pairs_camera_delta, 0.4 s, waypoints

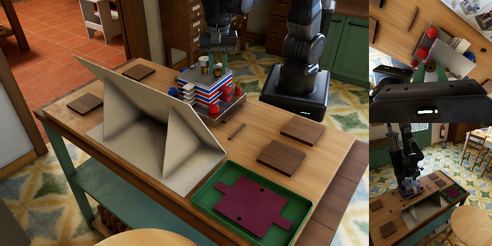R 105 -168 963, 6 78 62, -100 1 9, 27. Base. Camera 645, -6 -78 -62

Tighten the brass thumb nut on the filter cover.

position x=+0 y=+0 z=+0 rotation rx=+3.2 ry=+41.9 rz=+33.3 grip=-27 | base forward=+0 left=+0 turn_left=+0.0
